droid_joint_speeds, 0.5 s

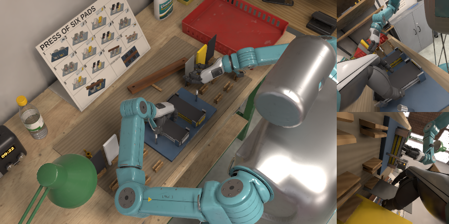R joints 27 61 -43 123 35 -22 -50, 504 -190 982, 90 2 -43, -2 100 1, 33, tips 15 13 125, 15 79 125, 6 44 67. L joints 62 27 -60 93 90 -77 -33, 430 42 956, -17 -2 -98, 1 100 -2, 39, tips 15 -10 124, 15 -83 125, 7 -44 74. Torso joints 338. Base. Camera -11 597 2107, 35 -43 -83, -79 -62 0

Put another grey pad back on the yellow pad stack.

[0.48, 0.05, -0.09, 0.12, 0.55, -0.46, 0.03, 0.80, 0.000, 0.000, 0.000, 0.000, 0.000, 0.000, 0.000, 0.000, 0.000, 0.26, 0.07, 0.16, 0.04, 0.20, -0.28, 0.11, 0.59, 0.000, 0.000, 0.000, 0.000, 0.000, 0.000, 0.000, 0.000, 0.000, 0.000, 0.000, 0.000, 0.000]
